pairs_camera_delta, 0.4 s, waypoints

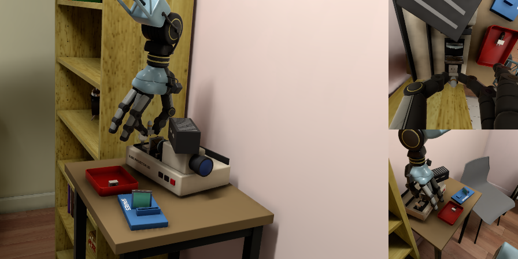R -123 -5 1178, -14 94 31, -77 9 -63, 15, tips 0 -20 175, 30 98 176, 0 19 177, -30 98 176. Camera 1261, 9 -96 -27

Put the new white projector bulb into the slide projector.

position x=-2 y=+28 z=+8 rotation rx=+0.2 ry=+0.2 rz=-0.1 grip=-14 thumb thumb_x=+0 thumb_y=+23 thumb_z=-11 index index_x=+0 index_y=+0 index_z=+0 middle middle_x=+0 middle_y=-38 middle_z=-20 ring ring_x=+0 ring_y=+0 ring_z=+0
